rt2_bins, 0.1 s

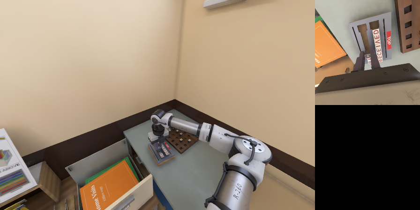R 668 180 882, 0 0 -100, 75 -66 0, 17. Base. Camera 255 32 1425, 82 30 -49, 35 -94 0

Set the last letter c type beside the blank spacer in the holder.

0 128 128 126 128 128 128 255 128 128 128
